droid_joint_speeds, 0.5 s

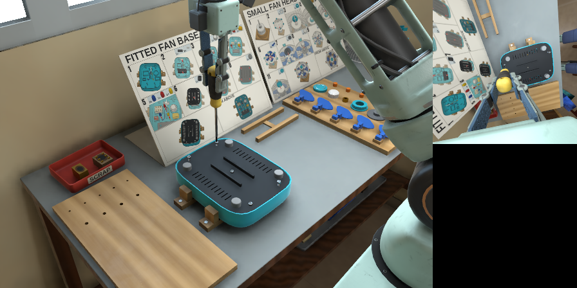R joints -13 41 -43 80 29 70 61, 579 -135 1027, 0 0 -100, -100 7 0, 31. Torso joints 371. Base. Camera -25 461 1469, 57 -57 -59, -71 -70 -1

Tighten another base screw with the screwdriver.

[0.29, -0.14, 0.50, 0.02, -0.36, -0.09, -1.94, 0.84, 0.000, 0.000, 0.000, 0.000]
